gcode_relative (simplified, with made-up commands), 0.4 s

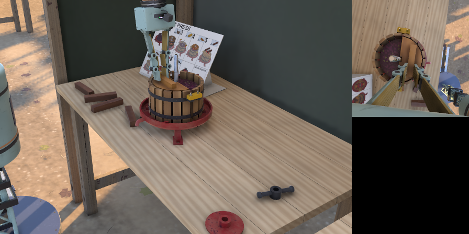R 627 -318 975, 0 -18 -98, -100 -1 1, 21. Camera -70 -1513 1531, 47 74 -47, 84 -54 0

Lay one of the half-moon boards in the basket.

G91 G1 X0.5 Y0.1 Z-10.5 A0.0 B0.0 C0.0 S0.2
